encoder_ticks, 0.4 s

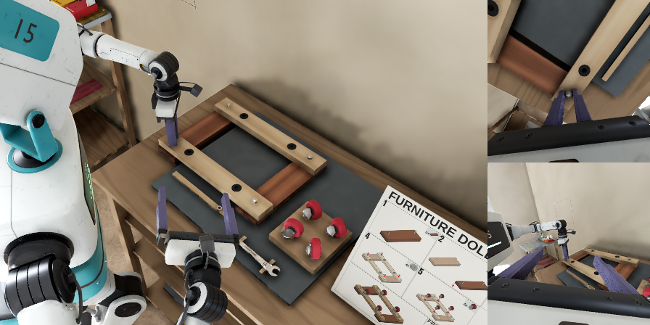R joints 11 57 -8 133 -55 47 -33, 353 -68 255, 15 99 -7, 94 -16 -29, 128. L joints 84 75 -84 121 -91 91 25, 372 332 59, 0 0 -100, -36 -93 0, 21. Torso joints 296. Base. Camera 247 -741 1076, 21 65 -73, 95 -30 1
2172,2692,1956,3559,1419,2580,1675,128,3001,2897,1096,3425,1011,3086,2337,21,296,0,0,2048

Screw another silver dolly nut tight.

2173,2692,1956,3560,1420,2580,1677,128,2995,2898,1104,3424,1012,3087,2903,21,295,0,0,2048
